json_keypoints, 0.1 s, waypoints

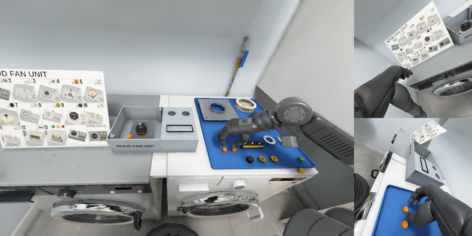R 327 -338 58, 1 0 -100, 65 76 0, 23, tips 15 28 125, 24 66 125, 6 66 126, -10 40 65, -21 39 60. L 330 421 205, 0 0 -100, -100 9 0, 96, tips 15 12 123, 21 -106 124, 4 -106 125, -13 -107 122, -28 -104 102. Base. Head -20 35. Camera 141 -30 444, 69 -28 -67, -34 -94 5
{"right": {"points": [326.3, -338.0, 177.9, 313.3, -354.2, 57.8, 341.0, -321.8, 58.0], "thumb": [15.1, 28.0, 124.7], "index": [23.9, 65.6, 125.3], "middle": [6.0, 65.7, 125.8], "ring": [-10.3, 39.8, 65.5], "little": [-21.2, 39.2, 59.6]}, "left": {"points": [329.5, 420.7, 325.2, 272.0, 426.0, 205.1, 387.5, 415.4, 205.3], "thumb": [15.1, 12.0, 123.1], "index": [21.1, -105.7, 124.2], "middle": [4.0, -106.2, 125.3], "ring": [-12.5, -106.9, 121.5], "little": [-28.1, -104.4, 102.2]}, "base": [0.0, 0.0, 0.000], "head": [-0.350, 0.610]}

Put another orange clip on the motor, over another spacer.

{"right": {"points": [329.3, -337.8, 175.4, 315.2, -354.4, 55.5, 342.6, -321.6, 55.3], "thumb": [15.4, 28.6, 124.7], "index": [23.9, 64.8, 125.6], "middle": [5.9, 64.3, 125.8], "ring": [-10.4, 39.9, 65.3], "little": [-21.6, 39.2, 59.6]}, "left": {"points": [329.6, 421.3, 324.9, 272.2, 425.6, 204.7, 387.8, 415.9, 205.1]}, "base": [0.4, 0.5, 0.001], "head": [-0.341, 0.611]}
